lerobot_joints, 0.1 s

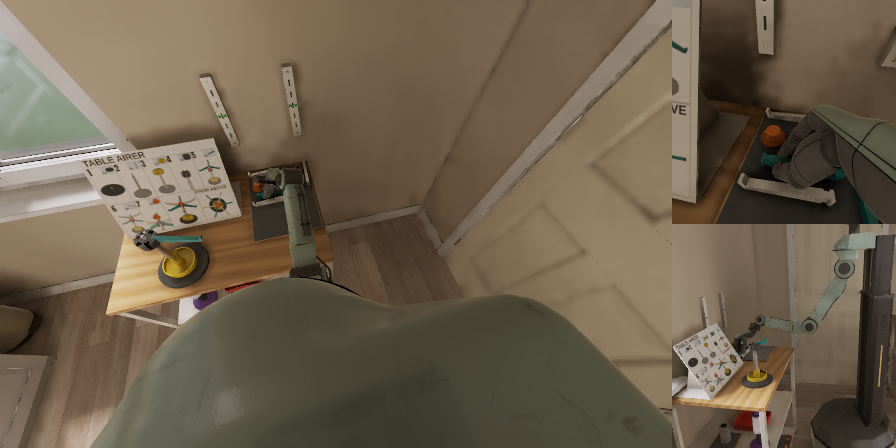R joints 17 25 76 23 -62 13, 764 -81 30, 16 48 -86, 92 -38 -4, 0, tips 20 43 148, 22 68 150, 8 53 88, -14 48 78. Torso joints 572. Base. Camera 89 -33 797, 45 -25 -86, -49 -87 0
{"j1.pos": 16.7, "j2.pos": 25.2, "j3.pos": 75.9, "j4.pos": 22.5, "j5.pos": -62.2, "j6.pos": 13.2, "grip.pos": 0, "thumb_x.pos": 19.6, "thumb_y.pos": 42.9, "thumb_z.pos": 148.5, "index_x.pos": 21.9, "index_y.pos": 68.3, "index_z.pos": 150.1, "middle_x.pos": 8.3, "middle_y.pos": 52.5, "middle_z.pos": 88.4, "ring_x.pos": -13.6, "ring_y.pos": 48.4, "ring_z.pos": 78.4, "t1.pos": 572.0, "forward.pos": 0.0, "left.pos": 0.0, "turn_left.pos": 0.0}

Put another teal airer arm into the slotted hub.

{"j1.pos": 16.7, "j2.pos": 25.2, "j3.pos": 76.0, "j4.pos": 22.5, "j5.pos": -62.3, "j6.pos": 13.3, "grip.pos": 0, "thumb_x.pos": 24.5, "thumb_y.pos": 81.2, "thumb_z.pos": 129.7, "index_x.pos": 29.7, "index_y.pos": 30.8, "index_z.pos": 129.6, "middle_x.pos": 8.3, "middle_y.pos": 52.5, "middle_z.pos": 85.0, "ring_x.pos": -13.6, "ring_y.pos": 48.4, "ring_z.pos": 74.6, "t1.pos": 572.0, "forward.pos": 0.0, "left.pos": 0.0, "turn_left.pos": 0.0}
